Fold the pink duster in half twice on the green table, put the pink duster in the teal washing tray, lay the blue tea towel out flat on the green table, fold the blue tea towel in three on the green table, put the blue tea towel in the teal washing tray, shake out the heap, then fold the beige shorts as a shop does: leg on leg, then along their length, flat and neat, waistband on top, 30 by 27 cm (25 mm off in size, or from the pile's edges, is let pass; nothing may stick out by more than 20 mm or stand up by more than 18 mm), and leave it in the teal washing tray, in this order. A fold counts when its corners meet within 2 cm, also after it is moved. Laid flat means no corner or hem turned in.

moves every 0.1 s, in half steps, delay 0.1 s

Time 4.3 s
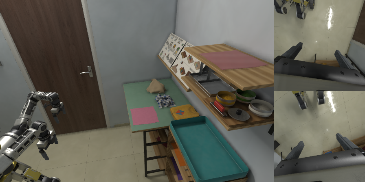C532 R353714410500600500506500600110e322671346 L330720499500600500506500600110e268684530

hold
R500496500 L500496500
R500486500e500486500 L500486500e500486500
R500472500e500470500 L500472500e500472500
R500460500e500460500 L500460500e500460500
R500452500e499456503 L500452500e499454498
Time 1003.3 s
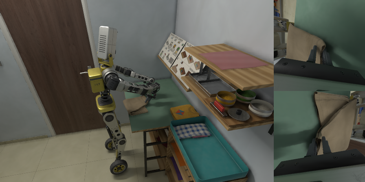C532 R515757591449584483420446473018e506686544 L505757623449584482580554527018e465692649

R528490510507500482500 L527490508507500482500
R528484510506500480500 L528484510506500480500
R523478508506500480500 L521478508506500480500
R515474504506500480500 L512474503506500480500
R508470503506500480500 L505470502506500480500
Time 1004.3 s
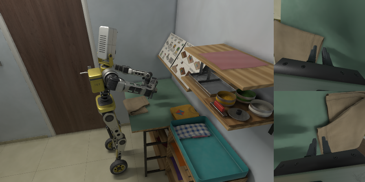C532 R523745594480598493407479468018e514680530 L514745626480598493593521532018e459689661

R501490502 L502492499501500497500
hold
L500500500
hold
R499500498500500500505 L500500500500500500505
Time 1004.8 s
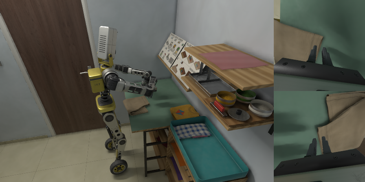C532 R524743594484599494407483468018e515679528 L514743626483598494593518532018e459689662

R494500496500498500500 L495502498
R487502490501496497511 L488502497501500497510
R479502483501492497500 L481504495
R473502479503490497512 L474504496502502495512
R470504476502490495500 L472506495502502495500e477502518
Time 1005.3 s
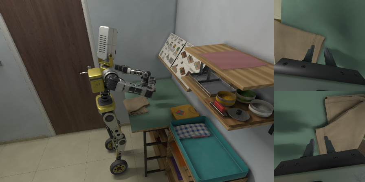C532 R520743592486599495408485464045e515680525 L511744625485599495593516532045e457690663

R467506475502488495512 L469508494502500495512
R467506473502486495500 L471510493502500495500
R468508472502486495512 L471512493502500495512
R467508473502488495500 L471512493502500495500
R467508473502488495508 L471510493502500495508
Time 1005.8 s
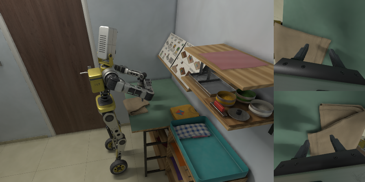C532 R511745584492600496412491453069e515681516 L503746623491600497594510532069e450691667

R467510473503488497500 L473512492502502495500
R467512473503488497507 L473512494502502495507
R467510473503490497500e498502475 L473512494500500496500
R468512472503492497509e499500477 L475512493500500496509
R469514474503492497500 L475516493500502496500
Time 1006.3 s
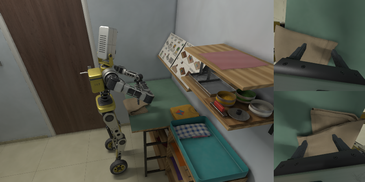C532 R502748577496600498417496444094e515683508 L495749622496600499595504531093e444693670

R470518476503490497507 L478518494502502495506
R477526482503490497500 L483524496
R486534489501490497500 L489530496501502497500
R495538493501494497500 L496532500501500497500
R499536498 L498530501
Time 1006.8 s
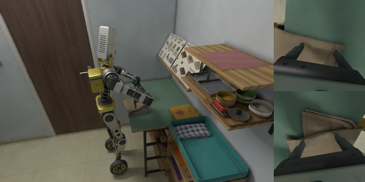C532 R496755572500600500423500437100e513685503 L491756620499600500596501530099e439696670

R500530500 L500524500
R498522501 L499518498
R500512500 L500510500
hold
hold
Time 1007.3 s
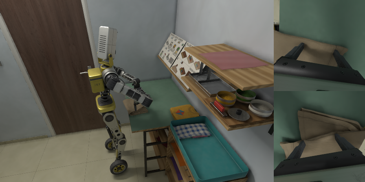C532 R496761572500600500423500437101e511688503 L491761620500600500595500530099e438698669

L500500500
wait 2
R500490500 L500490500
R499476498 L500476500
R498462496 L497464497
R492456492 L487462495
R479468481500498500500 L472474490
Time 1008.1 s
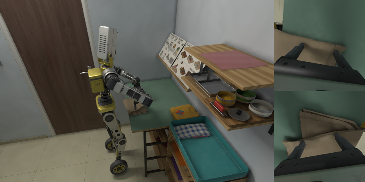C532 R496756572500600501423500437100e512686503 L490756620500600500595500530099e439696670

R466484471 L457488486
R459496466498498501500 L447498484
R460498467 L450500485
R469500474 L462500488
R479500483 L474500491
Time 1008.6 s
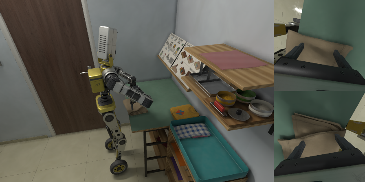C532 R487751564500600500424500436100e511686497 L479752617500600500595500530099e434696673

L488502497
L496502500
R500500500
hold
R500502500
R497508499 L500506500
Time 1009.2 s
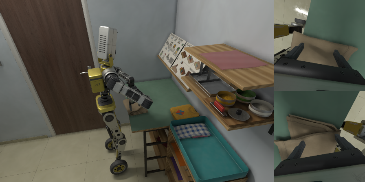C532 R484751562500600500424500436100e510686495 L476753615500600500595500530099e432697673

R497514499 L500512500
R495524498500502500500 L498520501
R492530497 L498526501
R492532497500504500500 L498528501
R493532499 L498526501
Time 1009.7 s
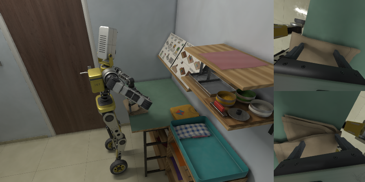C532 R483756562500600500423500436100e509688495 L475757616500600500595500530099e431698672

R495524498 L498520501
R497516497502502499500 L500514500
R499510498 L500508500
hold
hold
